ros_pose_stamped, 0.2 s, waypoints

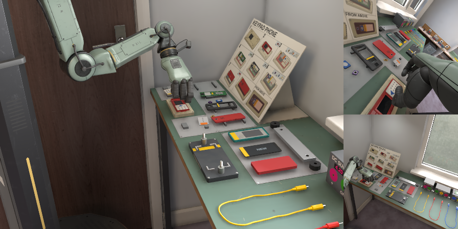R 458 -169 48, 0 -1 -100, -30 -95 1, 21, tips 22 28 129, 23 84 130, 8 52 89, -14 48 79. Camera -404 -1189 667, 55 70 -45, 77 -64 -4
pose: {position: {x: 0.4583, y: -0.1694, z: 0.0483}, orientation: {x: 0.988, y: -0.154, z: -0.001, w: 0.007}}
gripper: {position: 0.0207}
thumb: {thumb_x: 0.0220, thumb_y: 0.0281, thumb_z: 0.1286}
index: {index_x: 0.0226, index_y: 0.0835, index_z: 0.1301}
middle: {middle_x: 0.0078, middle_y: 0.0523, middle_z: 0.0895}
ring: {ring_x: -0.0137, ring_y: 0.0484, ring_z: 0.0791}

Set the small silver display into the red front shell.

pose: {position: {x: 0.4576, y: -0.1819, z: 0.0482}, orientation: {x: 0.997, y: -0.076, z: 0.015, w: 0.007}}
gripper: {position: 0.0210}
thumb: {thumb_x: 0.0220, thumb_y: 0.0279, thumb_z: 0.1287}
index: {index_x: 0.0226, index_y: 0.0845, index_z: 0.1301}
middle: {middle_x: 0.0078, middle_y: 0.0525, middle_z: 0.0896}
ring: {ring_x: -0.0134, ring_y: 0.0484, ring_z: 0.0798}
